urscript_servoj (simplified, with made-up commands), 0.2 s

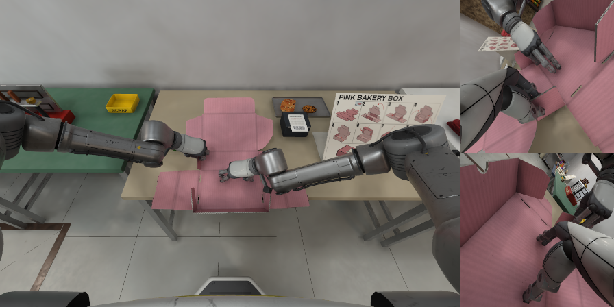R joints 59 40 -104 99 17 -20 32, 548 -29 14, 25 -1 -97, 13 99 2, 104, tips 9 -9 132, 27 115 134, 7 113 134, -11 44 71. L joints 67 52 -105 101 46 -10 -6, 625 130 75, 39 -1 -92, 4 100 0, 0, tips 17 -42 134, 26 -57 135, 6 -56 134, -11 -44 64. Torso joints 819. Base. Head 0 52. Camera 127 1 731, 62 0 -79, 0 -100 0
right: servoj([1.0304, 0.7053, -1.8166, 1.7305, 0.2901, -0.3406, 0.5598])
right: rq_move(0)
right: set_thumb([0.009, -0.009, 0.132])
right: set_index([0.027, 0.115, 0.134])
right: set_middle([0.007, 0.113, 0.134])
right: set_ring([-0.011, 0.044, 0.071])
left: servoj([1.1683, 0.9118, -1.8314, 1.7640, 0.7992, -0.1668, -0.1123])
left: rq_move(255)
left: set_thumb([0.017, -0.042, 0.134])
left: set_index([0.026, -0.057, 0.135])
left: set_middle([0.006, -0.056, 0.134])
left: set_ring([-0.011, -0.044, 0.064])
set_torso([0.819])
set_base([0.000, 0.000, 0.0000])
set_head([-0.0004, 0.9058])

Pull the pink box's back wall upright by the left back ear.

right: servoj([1.0161, 0.6844, -1.8230, 1.6875, 0.2950, -0.3250, 0.5522])
right: set_thumb([0.010, -0.006, 0.133])
right: set_index([0.030, 0.123, 0.130])
right: set_middle([0.007, 0.112, 0.136])
left: servoj([0.9196, 0.9518, -1.5673, 1.8805, 0.5229, -0.3635, -0.0351])
left: rq_move(254)
left: set_thumb([0.019, -0.063, 0.126])
left: set_index([0.024, -0.049, 0.131])
left: set_middle([0.006, -0.049, 0.131])
left: set_ring([-0.011, -0.045, 0.061])
set_torso([0.817])
set_base([0.000, 0.000, 0.0005])
